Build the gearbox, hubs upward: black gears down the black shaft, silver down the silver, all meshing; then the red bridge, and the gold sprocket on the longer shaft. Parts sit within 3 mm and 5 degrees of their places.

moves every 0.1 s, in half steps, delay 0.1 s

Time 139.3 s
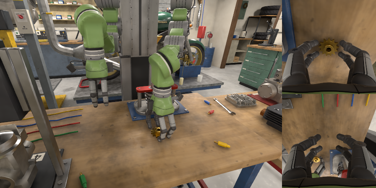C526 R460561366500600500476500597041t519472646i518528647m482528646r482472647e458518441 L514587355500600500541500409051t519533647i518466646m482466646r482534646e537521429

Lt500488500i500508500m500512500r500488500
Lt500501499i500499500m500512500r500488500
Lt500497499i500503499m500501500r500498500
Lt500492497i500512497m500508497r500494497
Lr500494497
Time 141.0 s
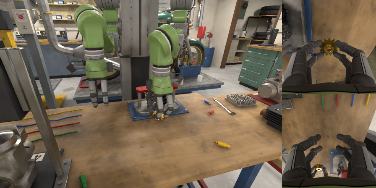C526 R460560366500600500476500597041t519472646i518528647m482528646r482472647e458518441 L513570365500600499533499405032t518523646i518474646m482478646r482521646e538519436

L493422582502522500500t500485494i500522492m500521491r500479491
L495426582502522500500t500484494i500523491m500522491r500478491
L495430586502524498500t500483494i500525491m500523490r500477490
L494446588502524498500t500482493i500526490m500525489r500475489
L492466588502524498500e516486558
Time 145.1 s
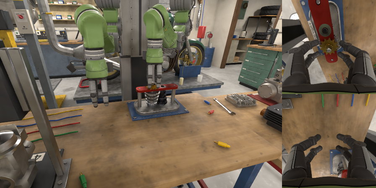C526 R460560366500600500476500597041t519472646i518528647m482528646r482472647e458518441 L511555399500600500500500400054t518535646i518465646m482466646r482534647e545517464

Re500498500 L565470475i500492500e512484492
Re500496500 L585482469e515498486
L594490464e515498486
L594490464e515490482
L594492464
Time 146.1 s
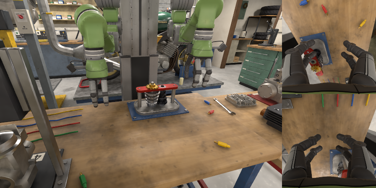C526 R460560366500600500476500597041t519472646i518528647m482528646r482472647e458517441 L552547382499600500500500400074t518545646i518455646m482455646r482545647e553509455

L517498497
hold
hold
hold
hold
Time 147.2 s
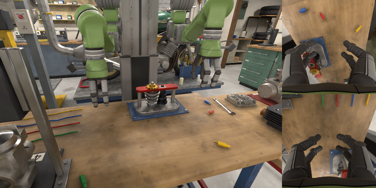C526 R460560366500600500476500597041t519472646i518528647m482528646r482472647e458517441 L557546380500600500500500400074t518545646i518455646m482455646r482545647e554509453

hold
hold
hold
hold
hold
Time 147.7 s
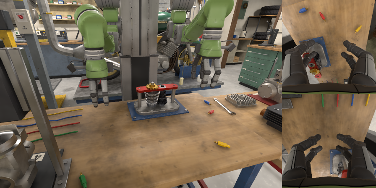C526 R460560366500600500476500597041t519472646i518528647m482528646r482472647e458517441 L557546380500600500500500400074t518545646i518455646m482455646r482545647e554509453

done
